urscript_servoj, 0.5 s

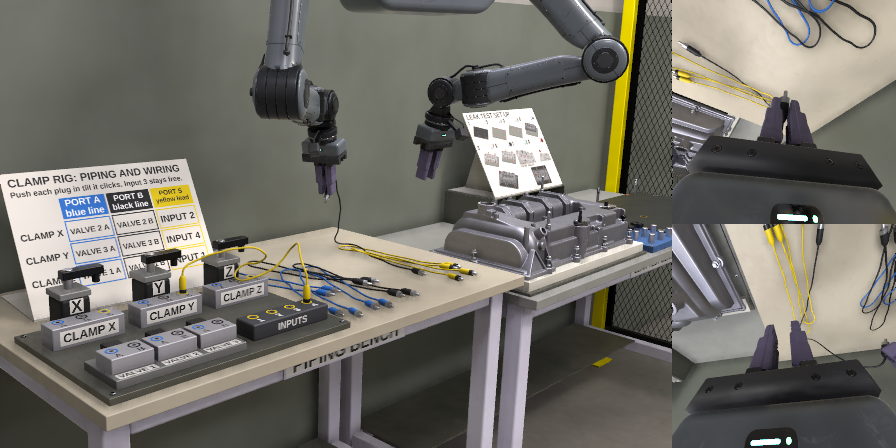R joints -39 34 -31 131 11 -69 16, 184 -173 225, 22 7 -97, -31 95 0, 21. L joints -24 16 -32 117 -12 -74 -3, 244 69 193, 16 -18 -97, 77 64 1, 12. Torso joints 772. Base. Camera -1429 915 537, 86 -45 -22, -46 -89 2
servoj([-0.6890, 0.5902, -0.5469, 2.2938, 0.1987, -1.2079, 0.2789]) # right
rq_move(198) # right
servoj([-0.4262, 0.2872, -0.5548, 2.0356, -0.2044, -1.2831, -0.0549]) # left
rq_move(221) # left
set_torso([0.772])
set_base([0.000, 0.000, 0.0000])

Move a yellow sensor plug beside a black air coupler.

servoj([-0.6925, 0.5884, -0.5391, 2.2947, 0.1918, -1.2088, 0.2796]) # right
servoj([-0.4244, 0.2850, -0.5566, 2.0340, -0.2040, -1.2829, -0.0547]) # left
rq_move(254) # left
set_base([0.002, 0.064, -0.0897])
